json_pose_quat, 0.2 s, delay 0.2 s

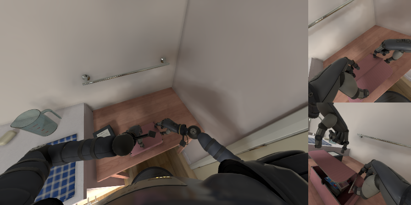R 388 -89 120, 12 59 -80, 72 51 48, 21, tips 15 22 124, 15 74 125, 7 44 68, -10 40 61, -21 40 55. L 326 19 192, -13 -22 -97, -99 -3 14, 45, tips 15 -6 125, 15 -87 125, 6 -44 74, -10 -40 66, -21 -39 59. Base. Head -10 52. Camera 124 -13 761, 61 -11 -79, -17 -98 0
{"right": {"position": [0.388, -0.089, 0.120], "rotation": [0.070, -0.389, -0.866, -0.308], "gripper": 0.021, "thumb": [0.015, 0.022, 0.124], "index": [0.015, 0.074, 0.125], "middle": [0.007, 0.044, 0.068], "ring": [-0.010, 0.040, 0.061], "little": [-0.021, 0.040, 0.055]}, "left": {"position": [0.326, 0.019, 0.192], "rotation": [0.123, 0.718, -0.684, 0.030], "gripper": 0.045, "thumb": [0.015, -0.006, 0.125], "index": [0.015, -0.087, 0.125], "middle": [0.006, -0.044, 0.074], "ring": [-0.010, -0.040, 0.066], "little": [-0.021, -0.039, 0.059]}, "base": [0.000, 0.000, 0.000], "head": [-0.176, 0.907]}

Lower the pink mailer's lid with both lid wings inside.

{"right": {"position": [0.388, -0.089, 0.119], "rotation": [0.070, -0.389, -0.865, -0.308], "gripper": 0.023, "thumb": [0.015, 0.020, 0.124], "index": [0.015, 0.073, 0.125], "middle": [0.007, 0.044, 0.070], "ring": [-0.010, 0.041, 0.062], "little": [-0.021, 0.040, 0.057]}, "left": {"position": [0.330, 0.015, 0.158], "rotation": [0.137, 0.743, -0.655, 0.002], "ring": [-0.010, -0.040, 0.065]}}
